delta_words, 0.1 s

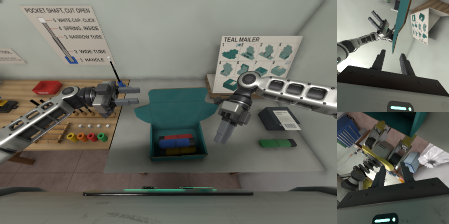R 179 366 141, -41 56 -72, 69 70 15, 40. L -114 288 272, 100 0 5, -5 0 100, 40. Base. Head 0 55. Camera 1325, 0 82 57, 100 0 0

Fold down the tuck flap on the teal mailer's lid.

R right 7 up 16 away 18 tipnear 14 cw 13 tipright 1 L down 1 tipaway 0 E499499
